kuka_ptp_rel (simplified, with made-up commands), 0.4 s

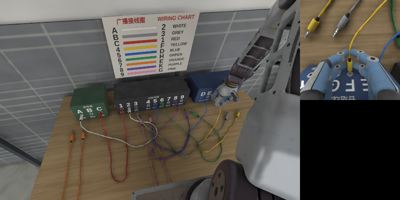R joints 35 46 106 10 23 -135, 714 -311 47, 11 0 -99, -1 100 0, 1, tips 18 -9 148, 18 8 149, -18 13 147, -18 -15 147. Torso joints 486. Base. Head -10 47. Camera 251 176 637, 67 -12 -73, -17 -99 0

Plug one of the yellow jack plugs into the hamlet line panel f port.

PTP_REL {A1 0.00, A2 -0.06, A3 0.01, A4 -0.04, A5 0.05, A6 0.04}
GRIP(0.0)
SET_thumb({thumb_x 0.0, thumb_y 24.8, thumb_z -18.4})
SET_index({index_x 0.0, index_y -32.3, index_z -30.1})
SET_middle({middle_x 0.0, middle_y -33.7, middle_z -26.1})
SET_ring({ring_x 0.0, ring_y 34.3, ring_z -26.0})
